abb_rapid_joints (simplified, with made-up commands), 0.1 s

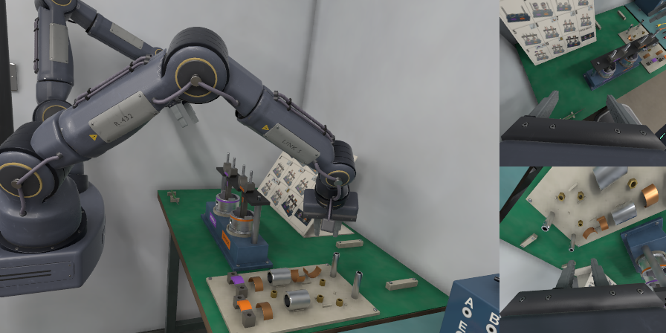R joints 17 48 4 69 12 46 -85, 650 -269 143, 35 42 -84, -84 53 -8, 31. L joints 9 0 -7 110 13 43 -63, 451 284 298, 47 -32 -82, -57 -82 0, 92. Torso joints 551. Base. Camera 152 -910 484, 39 88 -25, 92 -38 10
T_ROB_R: MoveAbsJ [17.5,47.6,4.0,68.8,12.0,46.1,-85.3], v10, fine, tool0;
T_ROB_R: g_MoveTo 30.5;
T_ROB_L: MoveAbsJ [9.0,0.4,-7.1,110.0,13.2,43.3,-63.4], v10, fine, tool0;
T_ROB_L: g_MoveTo 91.7;
Set_torso [550.8];
Set_base [0.0,0.0,0.0];

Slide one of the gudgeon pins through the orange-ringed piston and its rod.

T_ROB_R: MoveAbsJ [20.9,55.3,8.9,62.7,18.6,41.6,-85.0], v400, fine, tool0;
